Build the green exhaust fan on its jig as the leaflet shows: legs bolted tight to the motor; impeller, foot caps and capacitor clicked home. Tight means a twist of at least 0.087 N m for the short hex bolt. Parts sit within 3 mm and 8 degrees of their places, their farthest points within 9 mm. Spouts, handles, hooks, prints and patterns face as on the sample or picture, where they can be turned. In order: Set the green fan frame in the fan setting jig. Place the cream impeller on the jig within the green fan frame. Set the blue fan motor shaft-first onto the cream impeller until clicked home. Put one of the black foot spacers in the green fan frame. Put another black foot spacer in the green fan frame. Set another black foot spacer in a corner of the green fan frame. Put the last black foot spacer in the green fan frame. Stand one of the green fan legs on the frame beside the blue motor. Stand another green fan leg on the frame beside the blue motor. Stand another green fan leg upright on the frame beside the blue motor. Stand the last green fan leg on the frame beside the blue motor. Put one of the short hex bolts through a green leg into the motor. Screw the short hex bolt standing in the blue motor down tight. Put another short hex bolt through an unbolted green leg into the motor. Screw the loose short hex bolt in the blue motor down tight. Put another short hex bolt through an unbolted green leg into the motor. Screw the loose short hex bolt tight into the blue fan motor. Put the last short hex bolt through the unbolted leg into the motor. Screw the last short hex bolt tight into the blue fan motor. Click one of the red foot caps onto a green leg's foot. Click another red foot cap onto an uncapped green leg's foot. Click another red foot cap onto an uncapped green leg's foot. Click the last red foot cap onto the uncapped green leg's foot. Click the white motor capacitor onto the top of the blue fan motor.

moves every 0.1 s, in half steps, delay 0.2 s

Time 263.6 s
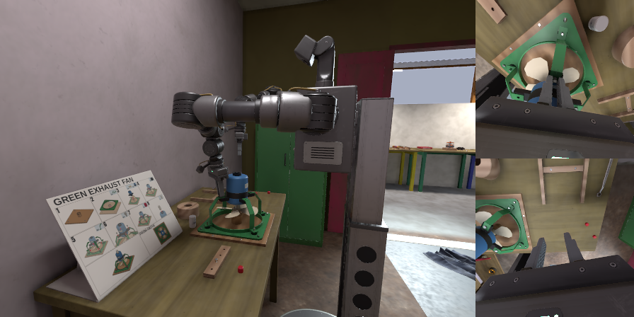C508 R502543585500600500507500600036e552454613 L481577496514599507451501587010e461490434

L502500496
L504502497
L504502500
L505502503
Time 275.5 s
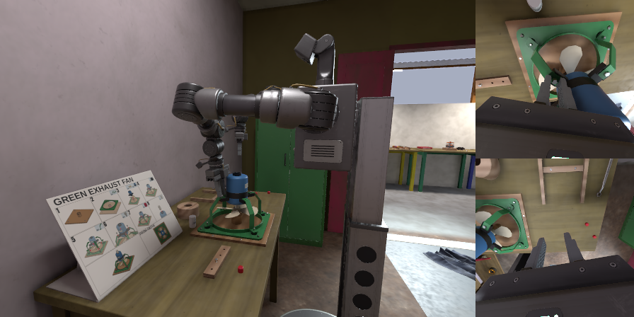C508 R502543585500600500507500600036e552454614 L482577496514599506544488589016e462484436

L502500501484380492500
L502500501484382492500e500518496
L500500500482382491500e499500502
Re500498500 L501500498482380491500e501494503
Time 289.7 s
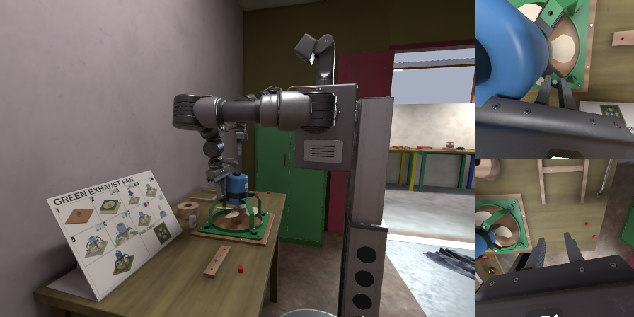C508 R502543585500600500507500600036e552454614 L482578496514599506449513415016e461491435

hold
L500502500500504500500
hold
hold
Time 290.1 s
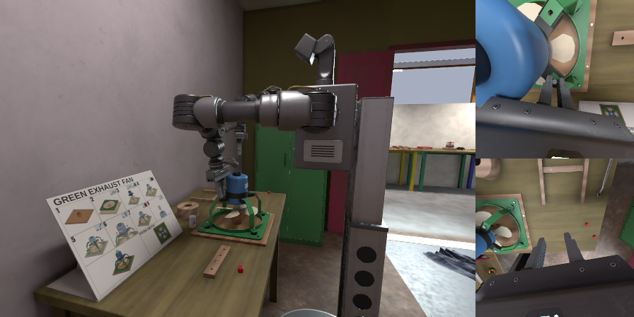C508 R502543585500600500507500600036e552454614 L482578496513599506448512416010e461491435

hold
hold
Re500500500 L500502500508546502500e500488500
L500502500513592505500
L500502500517618507500
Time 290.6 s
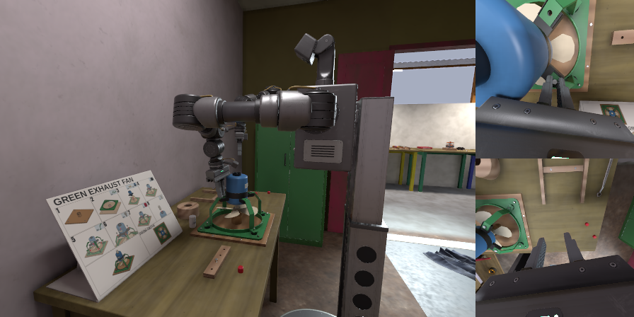C508 R502543585500600500507500600036e552454614 L482578496514599506445513417010e461491435

L500502500517620507500
L500502500519622507500e501476503
L500502500518620509500
L500502500518620509500
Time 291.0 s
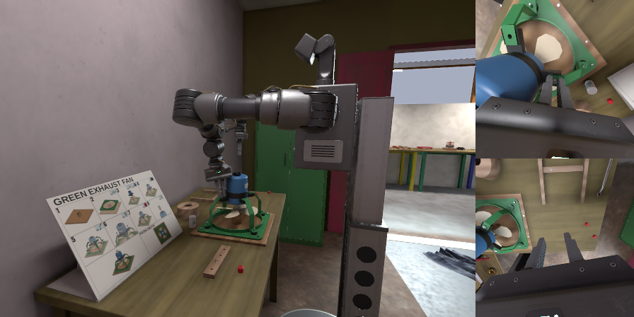C508 R502543585500600500507500600036e552454614 L482578496514599506403515482010e462487436

L500502500517616507500
L498502499513590505500e503482504
L498502499507562504500
L498502499505544503500
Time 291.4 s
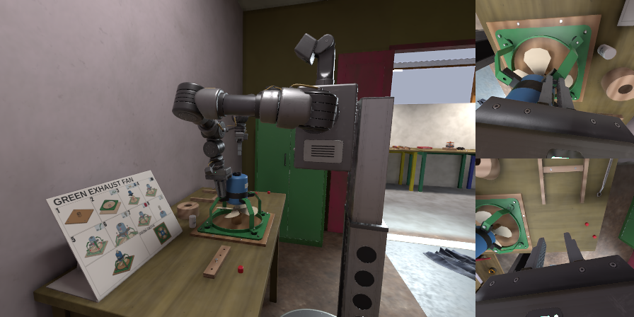C508 R502543585500600500507500600036e552454614 L482578496514599507419507558010e462483437

L500500500505540503500
L498502499507538504500
L498502499507544504500
L498500499511570506500
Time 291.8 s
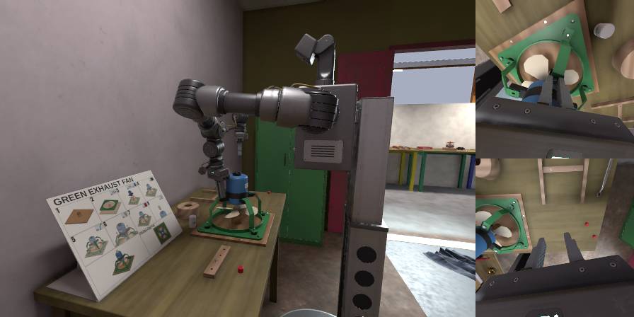C508 R502543585500600500507500600036e552454614 L482578496514599506442503581010e463481438

L500500500514598507500e507474513
L500500500516614508500
L500500500516618508500
L498500499518620509500
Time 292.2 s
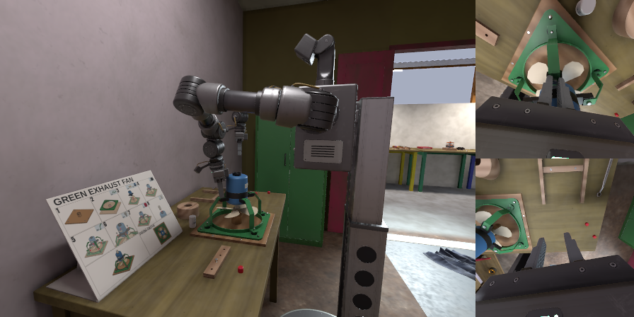C508 R502543585500600500507500600036e552454614 L482578496514599506491495599010e463478439

L500500500495460497500e497506494
hold
hold
L500502500498482499500
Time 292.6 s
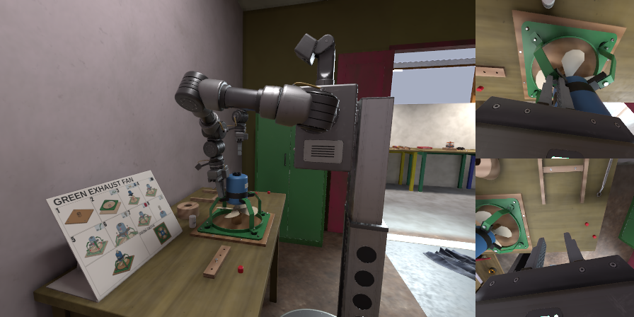C508 R502543585500600500507500600036e552454614 L482578496514599506523491597010e464474441

hold
L500502500504522502500
L500502500510564503500
L500502500515602506500
